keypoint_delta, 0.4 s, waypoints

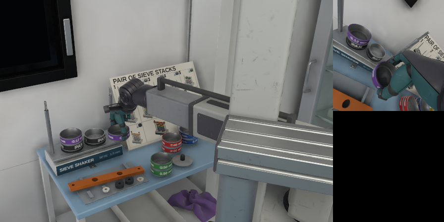R -163 675 1173, 1 100 0, -46 0 89, 75, tips 15 2 122, 24 94 122, 6 90 123, -8 28 64, -17 31 57. Base. Camera 814, 1 45 89, 100 -2 0

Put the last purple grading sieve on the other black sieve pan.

R421495527491500514504499486t501521499i499490501m500492499r500500499l501500501 B500500499
